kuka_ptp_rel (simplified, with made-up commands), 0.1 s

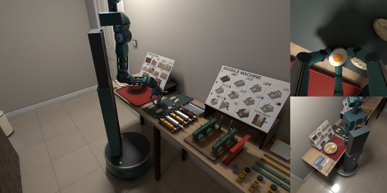R joints 35 -14 112 36 -81 114, 317 -87 34, 0 0 -100, -86 -51 0, 39, tips 0 -26 153, 24 14 153, -24 14 152. Torso joints 787. Base. Camera 97 -1342 836, 8 86 -50, 99 -12 -5

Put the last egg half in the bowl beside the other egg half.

GRIP(23.6)
